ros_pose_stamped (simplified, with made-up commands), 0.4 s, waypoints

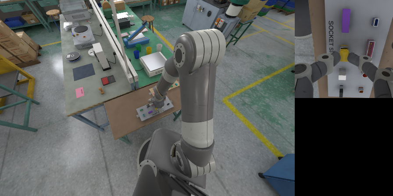R 377 225 68, 0 0 -100, 70 72 0, 12, tips 0 -18 176, 30 95 176, 0 16 178, -30 95 176. Base. Head 20 60. Camera 3 180 884, 47 17 -87, 34 -94 0
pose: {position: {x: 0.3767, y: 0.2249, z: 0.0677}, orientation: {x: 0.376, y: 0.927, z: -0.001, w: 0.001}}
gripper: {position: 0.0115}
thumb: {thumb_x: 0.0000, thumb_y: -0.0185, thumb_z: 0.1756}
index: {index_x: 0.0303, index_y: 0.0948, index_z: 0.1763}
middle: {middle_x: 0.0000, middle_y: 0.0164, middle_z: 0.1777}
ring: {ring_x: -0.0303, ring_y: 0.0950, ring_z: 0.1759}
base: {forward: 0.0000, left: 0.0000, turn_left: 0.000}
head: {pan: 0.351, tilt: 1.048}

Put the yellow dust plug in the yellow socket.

pose: {position: {x: 0.3771, y: 0.2245, z: 0.0633}, orientation: {x: 0.376, y: 0.927, z: 0.000, w: 0.000}}
gripper: {position: 0.0000}
thumb: {thumb_x: 0.0000, thumb_y: -0.0109, thumb_z: 0.1728}
index: {index_x: 0.0303, index_y: 0.0950, index_z: 0.1762}
middle: {middle_x: 0.0000, middle_y: 0.0043, middle_z: 0.1730}
ring: {ring_x: -0.0303, ring_y: 0.0955, ring_z: 0.1758}
